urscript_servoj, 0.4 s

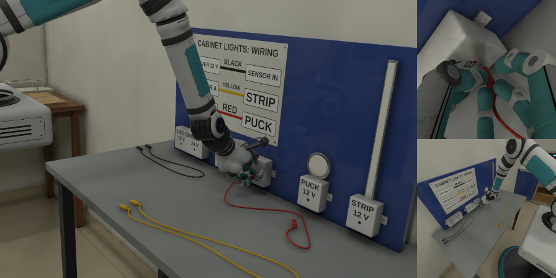R joints 18 54 104 -38 -27 -147, 714 -134 863, 72 6 -69, -69 19 -70, 11, tips 0 -12 145, 27 -9 146, 10 12 146, -9 10 146, -27 -9 146. Torso joints 752. Base. Camera -113 -912 1301, 62 73 -29, 77 -64 5
servoj([0.3079, 0.9342, 1.8214, -0.6600, -0.4717, -2.5690])
rq_move(237)
set_thumb([0.000, -0.012, 0.145])
set_index([0.027, -0.009, 0.146])
set_middle([0.010, 0.012, 0.146])
set_ring([-0.009, 0.010, 0.146])
set_little([-0.027, -0.009, 0.146])
set_torso([0.752])
set_base([0.000, 0.000, 0.0000])

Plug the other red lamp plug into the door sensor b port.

servoj([0.3057, 0.9468, 1.8173, -0.5943, -0.5143, -2.6293])
rq_move(255)
set_index([0.027, -0.008, 0.146])
set_middle([0.004, 0.005, 0.142])
set_ring([-0.003, 0.005, 0.143])
set_base([0.000, 0.000, 0.0001])
